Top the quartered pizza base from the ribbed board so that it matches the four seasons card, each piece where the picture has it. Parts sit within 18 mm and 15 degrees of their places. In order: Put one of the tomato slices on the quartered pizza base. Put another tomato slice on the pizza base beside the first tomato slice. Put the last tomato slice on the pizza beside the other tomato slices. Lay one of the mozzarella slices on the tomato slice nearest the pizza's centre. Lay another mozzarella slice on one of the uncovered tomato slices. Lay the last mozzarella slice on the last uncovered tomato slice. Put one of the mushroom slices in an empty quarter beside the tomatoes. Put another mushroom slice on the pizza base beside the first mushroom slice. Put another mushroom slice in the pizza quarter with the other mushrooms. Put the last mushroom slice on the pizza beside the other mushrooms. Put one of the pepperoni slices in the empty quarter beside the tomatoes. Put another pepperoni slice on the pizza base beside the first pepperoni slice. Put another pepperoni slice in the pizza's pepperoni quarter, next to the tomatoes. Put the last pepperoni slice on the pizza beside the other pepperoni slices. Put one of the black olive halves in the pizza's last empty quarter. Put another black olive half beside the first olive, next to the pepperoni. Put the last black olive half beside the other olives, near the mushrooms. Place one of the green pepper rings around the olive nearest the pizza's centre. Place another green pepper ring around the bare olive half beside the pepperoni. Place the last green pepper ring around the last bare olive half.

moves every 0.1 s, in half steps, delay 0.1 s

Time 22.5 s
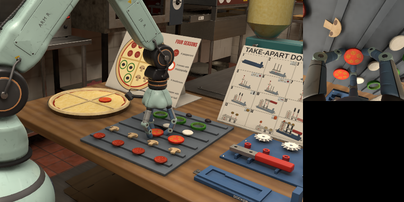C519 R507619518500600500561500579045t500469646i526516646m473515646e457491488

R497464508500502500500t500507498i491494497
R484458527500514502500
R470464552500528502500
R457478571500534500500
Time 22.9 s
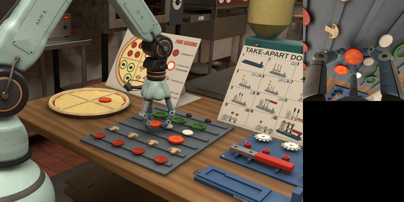C519 R505612522500600500567500574044t500470646i526515646m474515646e454488487

R450492585500534500500
R448498589502534502500
R450500589502534502500
R450500589500534500500
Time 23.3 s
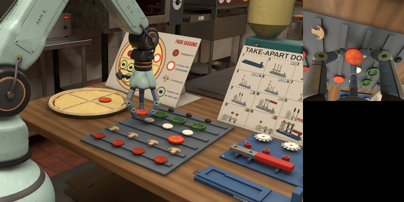C519 R494610540500600500584500554043t500470646i526515646m474515646e449489493

R448502589500536500500
R448500589502536502500
R448500589502534502500
R448500589502534502500
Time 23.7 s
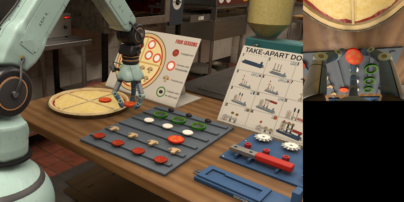C519 R483610560500600499595500530043t500470646i525514646m475515646e445492503

R450500589502536500500
R452504581502536500500
R459508569502534502500
R470516550502534502500
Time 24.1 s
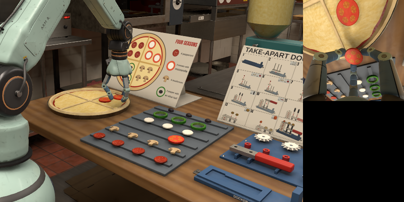C519 R472610578500600499600500503043t500470646i525514646m475515646e442498512

R479524535502532500500
R491526517500520500500
R498522504t500505498i494497498m506496498
R502518500t500502499i498499499m502499499
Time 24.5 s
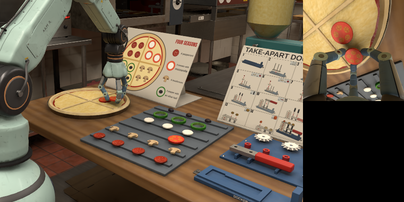C519 R469615585500600499599500484042t500470646i525514646m475515646e441503519

R502512500t500499500i501501500m499501500
Rt500497500i503502500m497502500
Rt500495500i504502500m496502500
Rt500492500i507504500m493504500
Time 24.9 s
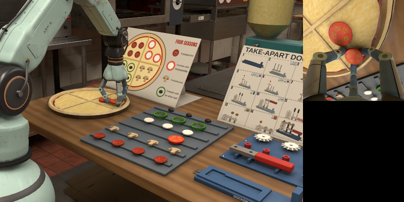C519 R469618585500600499599500485047t500468646i527516646m473516646e442504520

Ri506503501m494503501
hold
R500498498
R500482498
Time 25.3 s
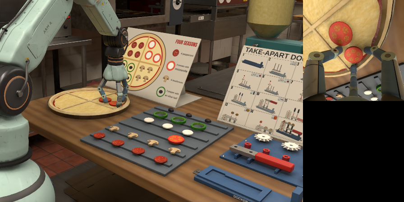C519 R469617585500600500599500485061t500461646i533519647m467519647e442504520

R505466492502498500500t500499500i502501500m498501500
R520464469502488500500
R538474447500478500500
R549484431500474500500
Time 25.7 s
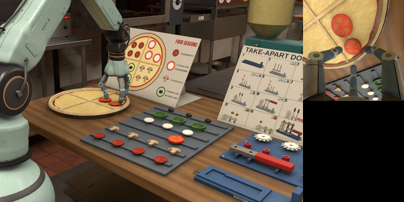C519 R472611580500600501600500491064t500460646i535520647m465520647e441500516

R554494424498472500500
R554500422498472498500
R556500422500472498500
R556500420500472500500
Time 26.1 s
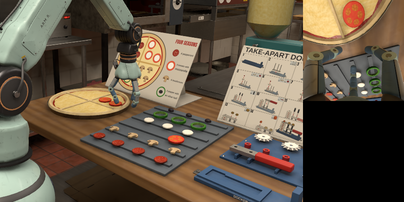C519 R483610563500600500599500512064t500460646i535520647m465520647e445495507

R554500420498472500500
R554500420498472498500
R556500422498472498500
R556500420498472500500
